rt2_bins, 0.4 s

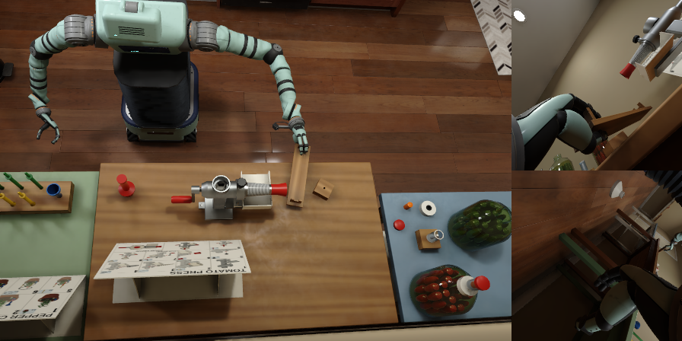R 368 -500 361, 94 -29 -16, 28 96 -8, 56, tips 13 5 105, 17 74 105, 4 74 105. L 629 603 792, 93 14 -34, -33 -6 -94, 4, tips 12 -30 102, 18 -46 102, 3 -47 99. Base. Camera 1272 227 2173, -38 13 -92, 5 99 12

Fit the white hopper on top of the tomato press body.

0 128 128 128 128 128 128 77 128 128 128 128 128 128 128 128 128 136 127 113 125 125 140 255 128 128 128 128 128 128 128 128 128 128 128 128
